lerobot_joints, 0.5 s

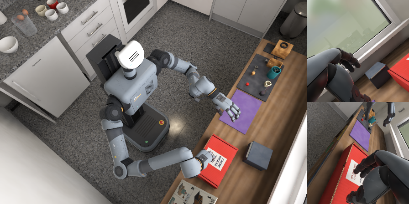R joints 51 47 -26 104 83 -83 -33, 600 -107 126, 19 -3 -98, 14 99 0, 49, tips 16 13 125, 26 78 128, 6 79 127, -15 79 122. L joints 22 39 -19 135 8 -74 40, 581 166 186, 57 -6 -82, -82 11 -57, 70, tips 17 -4 123, 28 -90 125, 6 -90 124, -16 -90 121. Torso joints 533. Base. Camera 536 -339 1175, -31 30 -90, 79 61 -6
{"right_j1.pos": 51.0, "right_j2.pos": 46.6, "right_j3.pos": -26.1, "right_j4.pos": 103.9, "right_j5.pos": 82.7, "right_j6.pos": -83.2, "right_j7.pos": -32.5, "right_grip.pos": 51, "right_thumb_x.pos": 16.5, "right_thumb_y.pos": 13.1, "right_thumb_z.pos": 124.9, "right_index_x.pos": 26.3, "right_index_y.pos": 78.2, "right_index_z.pos": 128.2, "right_middle_x.pos": 5.6, "right_middle_y.pos": 79.3, "right_middle_z.pos": 126.7, "right_ring_x.pos": -15.4, "right_ring_y.pos": 79.2, "right_ring_z.pos": 122.4, "left_j1.pos": 21.6, "left_j2.pos": 39.4, "left_j3.pos": -18.8, "left_j4.pos": 135.1, "left_j5.pos": 8.5, "left_j6.pos": -73.8, "left_j7.pos": 40.4, "left_grip.pos": 73, "left_thumb_x.pos": 16.9, "left_thumb_y.pos": -3.7, "left_thumb_z.pos": 123.4, "left_index_x.pos": 27.5, "left_index_y.pos": -89.9, "left_index_z.pos": 124.7, "left_middle_x.pos": 5.6, "left_middle_y.pos": -90.2, "left_middle_z.pos": 124.2, "left_ring_x.pos": -16.4, "left_ring_y.pos": -89.7, "left_ring_z.pos": 121.0, "t1.pos": 532.6, "forward.pos": 0.0, "left.pos": 0.0, "turn_left.pos": 0.0}

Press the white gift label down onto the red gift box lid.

{"right_j1.pos": 42.9, "right_j2.pos": 58.7, "right_j3.pos": -15.1, "right_j4.pos": 116.1, "right_j5.pos": 80.6, "right_j6.pos": -83.3, "right_j7.pos": -18.7, "right_grip.pos": 72, "right_thumb_x.pos": 16.4, "right_thumb_y.pos": 3.4, "right_thumb_z.pos": 123.7, "right_index_x.pos": 27.6, "right_index_y.pos": 89.5, "right_index_z.pos": 125.2, "right_middle_x.pos": 5.6, "right_middle_y.pos": 90.0, "right_middle_z.pos": 124.2, "right_ring_x.pos": -16.8, "right_ring_y.pos": 89.7, "right_ring_z.pos": 121.0, "left_j1.pos": 21.6, "left_j2.pos": 39.3, "left_j3.pos": -18.9, "left_j4.pos": 135.0, "left_j5.pos": 8.4, "left_j6.pos": -73.7, "left_j7.pos": 40.4, "left_grip.pos": 72, "left_thumb_x.pos": 17.0, "left_thumb_y.pos": -3.7, "left_thumb_z.pos": 123.5, "left_index_x.pos": 27.1, "left_index_y.pos": -90.1, "left_index_z.pos": 124.6, "left_middle_x.pos": 5.6, "left_middle_y.pos": -90.4, "left_middle_z.pos": 124.2, "left_ring_x.pos": -16.4, "left_ring_y.pos": -89.6, "left_ring_z.pos": 121.0, "t1.pos": 532.7, "forward.pos": 0.0, "left.pos": 0.0, "turn_left.pos": 0.0}
